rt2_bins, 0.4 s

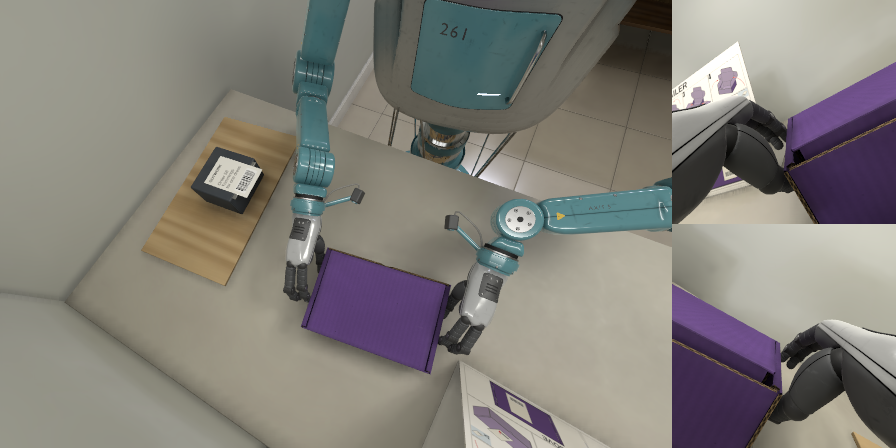R 572 -165 67, 48 22 -85, 88 -6 48, 57, tips 15 10 124, 21 82 126, 4 83 125. L 567 95 61, 50 -24 -84, -87 -15 -47, 40, tips 15 -19 124, 21 -74 126, 4 -74 125. Base. Camera 641 -24 657, -31 -22 -93, -35 93 -10

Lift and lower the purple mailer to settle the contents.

0 129 128 119 131 114 129 107 128 128 128 128 129 127 128 128 128 130 131 123 133 114 128 143 128 128 128 128 128 128 128 128 128 128 128 128
